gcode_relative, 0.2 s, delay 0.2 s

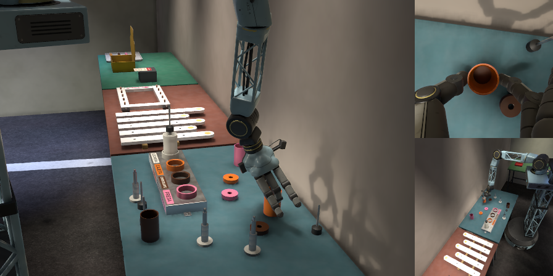R 719 -105 864, 39 -9 -92, -18 -98 2, 49, tips 0 -39 176, 30 120 161, 0 34 178, -30 116 165. Camera -91 -1154 1576, 44 81 -37, 88 -48 1

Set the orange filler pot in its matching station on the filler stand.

G91 G1 X-18.6 Y36.6 Z12.7 A-0.1 B0.0 C4.1 S34.4
M100 (index) 0.0 -3.6 2.8
M100 (ring) 0.0 -1.4 0.6
